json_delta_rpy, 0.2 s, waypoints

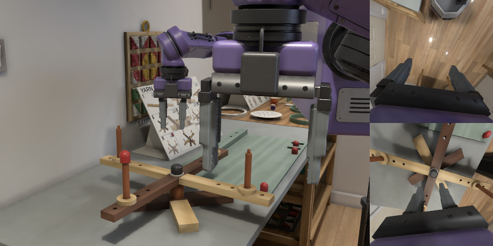R 440 -115 236, 1 1 -100, -100 0 -1, 39. L 261 500 354, 0 0 -100, -98 21 0, 94. Base. Camera 295 887 490, 11 -96 -24, -99 -11 0

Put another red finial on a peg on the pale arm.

{"right": {"position": {"x": -37.5, "y": -76.5, "z": -4.1}, "rotation": {"roll": -0.4, "pitch": 0.6, "yaw": -2.0}}, "left": {"position": {"x": 0.0, "y": -0.1, "z": 0.1}, "rotation": {"roll": 0.1, "pitch": 0.0, "yaw": 0.0}}}
